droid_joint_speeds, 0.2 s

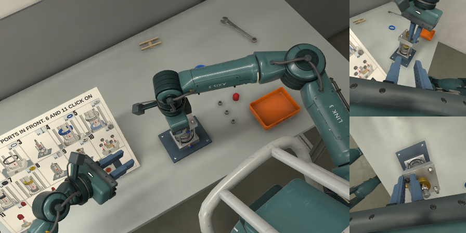R joints 104 10 -95 82 -76 89 -11, 466 13 156, 0 0 -100, 99 -14 0, 12. L joints 87 81 -80 121 -49 44 -44, 422 180 223, 30 -83 -47, -94 -34 0, 28. Torso joints 337. Base. Camera 43 138 1019, 46 -14 -88, -47 -88 -11

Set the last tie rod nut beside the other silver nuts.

[-0.12, 0.01, 0.15, -0.01, -0.11, 0.11, -2.08, 1.00, 0.00, 0.00, 0.00, 0.00, 0.00, 0.00, 0.00, 0.74, 0.000, 0.000, 0.000, 0.00]
